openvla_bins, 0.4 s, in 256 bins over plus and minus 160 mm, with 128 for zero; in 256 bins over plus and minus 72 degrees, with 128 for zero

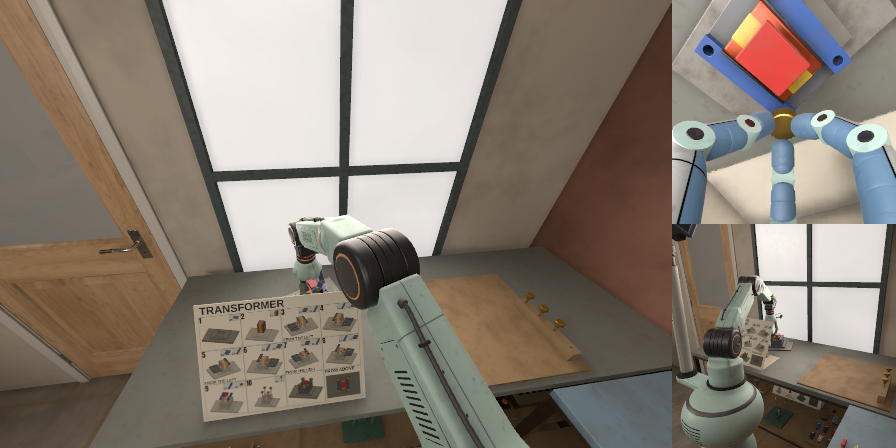R -92 234 784, 1 85 53, 70 38 -61, 14, tips 0 -16 145, 12 8 145, -13 7 145. Base. Camera 734, 0 -84 -53

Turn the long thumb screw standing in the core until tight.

128 127 127 128 61 86 45 128 125 129 132 129 129 125 131 129 128 128 128
